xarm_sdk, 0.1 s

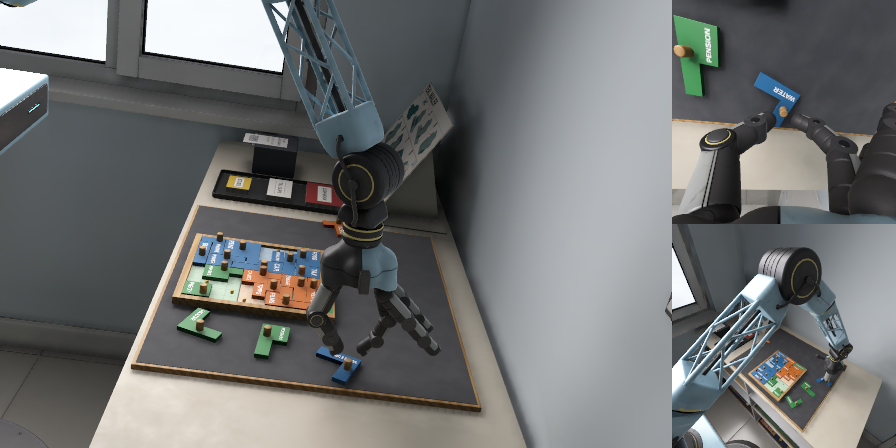R 762 -159 67, 7 1 -100, 99 9 7, 20, tips 0 -23 176, 30 125 157, 0 20 178, -30 123 158. Base. Camera 622 -1199 706, 8 92 -39, 99 -2 15
arm.set_servo_cartesian([761.6, -158.9, 67.4, 175.9, 0.0, 95.1])
arm.set_gripper_position(109)
arm.move_thumb(0.0, -22.7, 175.7)
arm.move_index(30.3, 124.6, 157.0)
arm.move_middle(0.0, 20.1, 177.9)
arm.move_ring(-30.3, 123.3, 158.3)
base.move(0.0, 0.0, 0.0)

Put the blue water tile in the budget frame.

arm.set_servo_cartesian([762.7, -158.9, 61.2, 175.9, 0.0, 95.1])
arm.set_gripper_position(108)
arm.move_thumb(0.0, -22.9, 175.7)
arm.move_index(30.3, 125.0, 157.2)
arm.move_middle(0.0, 19.4, 177.8)
arm.move_ring(-30.3, 125.0, 156.7)
base.move(0.1, 0.0, 0.0)
